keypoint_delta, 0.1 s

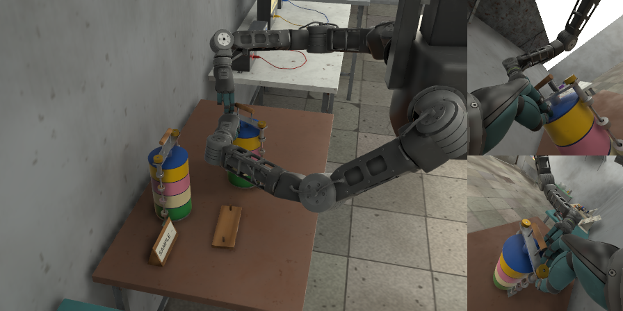R -27 850 1485, -1 100 0, 6 0 -100, 33, tips 15 23 125, 24 71 126, 6 71 126, -10 41 66. L -5 890 1386, 12 73 67, -13 68 -72, 0, tips 13 -46 120, 24 -49 125, 6 -54 127, -10 -41 63. Base. Camera 1125, -1 58 81, 100 1 0

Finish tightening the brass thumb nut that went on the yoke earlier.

R502502499501500489500500512t500506500i500494500m500494500r500500499 L504513500501504495501505495t502505502i499504498m499509496r500500499 B500500500
